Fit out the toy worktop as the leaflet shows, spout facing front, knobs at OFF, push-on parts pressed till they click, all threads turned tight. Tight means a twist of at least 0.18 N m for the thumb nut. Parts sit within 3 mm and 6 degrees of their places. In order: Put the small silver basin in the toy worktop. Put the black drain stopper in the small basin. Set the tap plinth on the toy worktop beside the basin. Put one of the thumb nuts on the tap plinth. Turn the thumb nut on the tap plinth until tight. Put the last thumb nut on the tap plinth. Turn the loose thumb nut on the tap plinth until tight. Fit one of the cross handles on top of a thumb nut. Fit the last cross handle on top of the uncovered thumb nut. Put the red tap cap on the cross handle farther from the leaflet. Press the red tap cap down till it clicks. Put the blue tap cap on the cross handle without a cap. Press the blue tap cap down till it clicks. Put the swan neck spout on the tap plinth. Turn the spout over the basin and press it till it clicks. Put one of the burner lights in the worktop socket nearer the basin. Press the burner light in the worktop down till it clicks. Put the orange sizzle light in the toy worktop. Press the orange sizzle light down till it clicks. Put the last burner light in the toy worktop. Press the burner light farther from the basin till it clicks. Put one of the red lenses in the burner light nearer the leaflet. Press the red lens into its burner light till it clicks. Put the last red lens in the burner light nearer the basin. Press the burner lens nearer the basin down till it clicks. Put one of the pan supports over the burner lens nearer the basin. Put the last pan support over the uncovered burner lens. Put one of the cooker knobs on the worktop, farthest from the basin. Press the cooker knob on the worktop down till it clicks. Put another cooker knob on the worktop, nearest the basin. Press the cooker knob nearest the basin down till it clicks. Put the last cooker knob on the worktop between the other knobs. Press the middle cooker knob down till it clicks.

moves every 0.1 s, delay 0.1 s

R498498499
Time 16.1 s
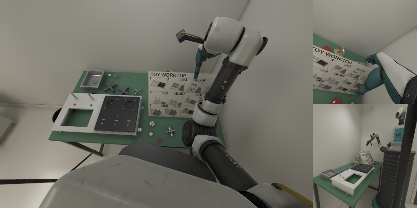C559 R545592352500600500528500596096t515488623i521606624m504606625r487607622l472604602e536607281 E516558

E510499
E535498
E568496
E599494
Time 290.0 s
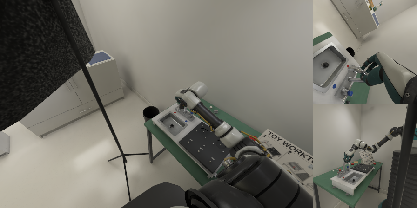C544 R542637392526594524433499575011t515535624i522562625m502560624r490543556l478542551e582609295 E470544

hold
Rt501531486m499482491
R502507501
hold
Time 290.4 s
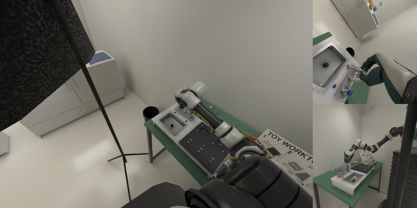C544 R542637392526594524433499575011t516535624i523562625m504560625r490543556l478542551e582609295 E470544

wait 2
R503508501
R503510501
hold
Rt504533484m502484493
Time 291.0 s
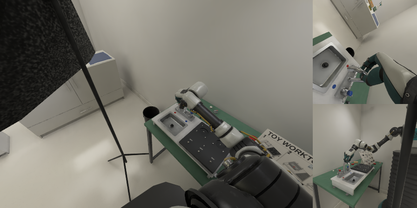C544 R542637393526593525433499575011t516535624i523562625m503560625r490543556l478542551e582609295 E470544

hold
hold
hold
hold
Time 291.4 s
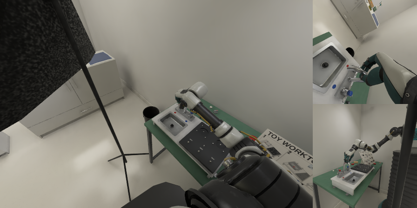C544 R542637393526593525433499574011t517535624i523562625m506561625r490543556l478542551e582609295 E470544

hold
R504510502
R504511502
R504511502
hold
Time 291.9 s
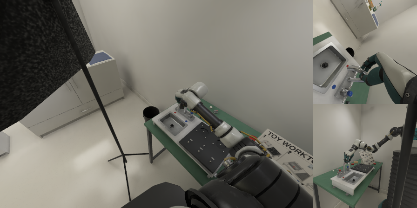C544 R542637393526593525433498574011t517536624i523563625m506561625r490543556l478542551e582609296 E470544

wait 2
R502507500t501517494i499491498m500491497
R500503500t500499500i500499500m500499500
R500501500t500498500i500502500m500502500
R499500500t500496500i500504500m500504500
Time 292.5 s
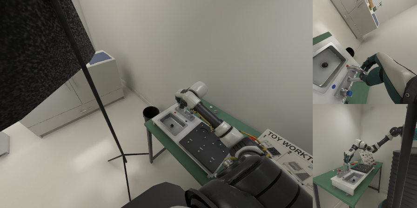C544 R542637393526594524433499575014t518534624i523564626m506562626r490543556l478542551e582609295 E470544

R498498499t499488500i500510500m500510500r500499502l500499501
R497495498t498487500i500511499m500511499r500500504l500500503
R496491496t498490500i500505500m500507500r500499504l500499503
R496488496t499496500m500502500r500497504l501498506
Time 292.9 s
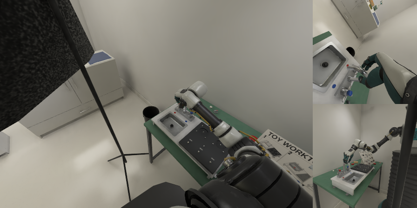C544 R541636392526594523434500575036t516523624i523574625m506573625r490542559l478541553e581609295 E470544

R495483495i500498500m500499500r500497504
R494480495r500498504l500500503
R496485496r500500502l500500502
R497493498r500500502
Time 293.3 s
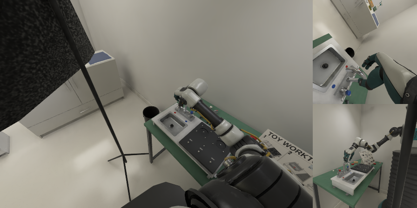C544 R540630390526594523434500575037t516521624i523573625m506573625r490539564l478540558e582607296 E470544

hold
Rr500501502
Rl501500501
R499493499t499497500i500503500m500503500
R499484499
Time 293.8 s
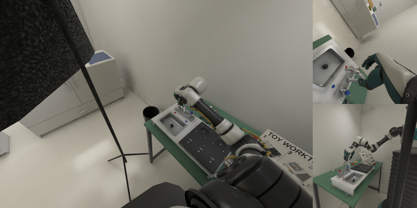C544 R540630390526594523434500575038t516520624i523573625m506573625r490540566l479539560e582607296 E470544

R499481499
R499487500t500499500
R499495499
hold
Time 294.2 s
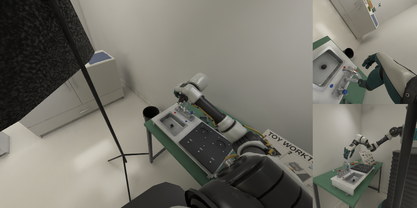C544 R540625390526594523434500575043t515518624i523575625m506576625r490540566l479539560e584604298 E470544

hold
B501499500
B506494500
B515484500
B526473500
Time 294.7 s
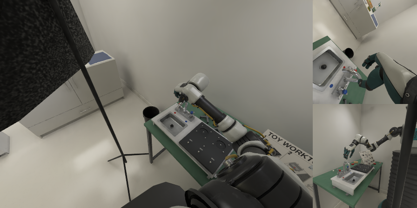C544 R540624391526594524434500575043t515518624i523575625m506576625r490540566l479539560e585604301 E470544

B535464500
B540459500
B541458500
B538461501
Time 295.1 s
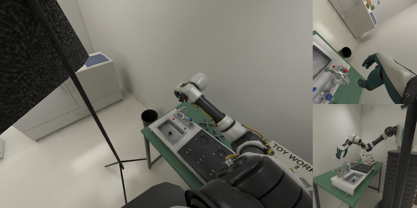C544 R540625391526594523434500575043t515518624i523575625m506576625r490540566l479539560e585604301 E470544

B531468501
B521477500
B510490500
hold
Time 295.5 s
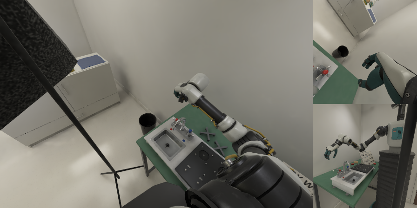C545 R539626388526594523434500575043t515518624i523576625m506576625r490540566l479539560e584603295 E470544

hold
hold
hold
hold
